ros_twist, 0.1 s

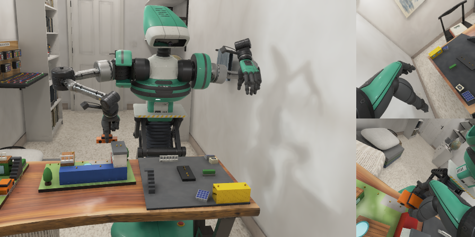R 321 -278 890, 0 0 -100, -100 -2 0, 32, tips 15 22 124, 23 70 125, 6 70 125, -10 43 56, -22 42 51. L 360 328 1125, 0 -1 -100, -100 1 0, 96, tips 15 12 123, 21 -106 124, 4 -106 125, -13 -107 122, -28 -104 102. Base. Camera 1654 -231 1336, -95 19 -25, 19 98 5

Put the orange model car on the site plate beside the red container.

right_twist: {linear: {x: -0.017, y: -0.042, z: -0.156}, angular: {x: -0.01, y: 0.01, z: 0.16}}
right_gripper: {position: 0.018}
right_thumb: {thumb_x: 0.000, thumb_y: 0.000, thumb_z: 0.000}
right_index: {index_x: 0.000, index_y: 0.000, index_z: 0.000}
right_middle: {middle_x: 0.000, middle_y: 0.000, middle_z: 0.000}
right_ring: {ring_x: 0.000, ring_y: 0.000, ring_z: 0.000}
right_little: {little_x: 0.000, little_y: 0.000, little_z: 0.000}
left_twist: {linear: {x: 0.000, y: 0.000, z: 0.000}, angular: {x: 0.00, y: 0.00, z: 0.00}}
left_gripper: {position: 0.096}
left_thumb: {thumb_x: 0.000, thumb_y: 0.000, thumb_z: 0.000}
left_index: {index_x: 0.000, index_y: 0.000, index_z: 0.000}
left_middle: {middle_x: 0.000, middle_y: 0.000, middle_z: 0.000}
left_ring: {ring_x: 0.000, ring_y: 0.000, ring_z: 0.000}
left_little: {little_x: 0.000, little_y: 0.000, little_z: 0.000}
cmd_vel: {linear: {x: 0.000, y: 0.000}, angular: {z: 0.00}}
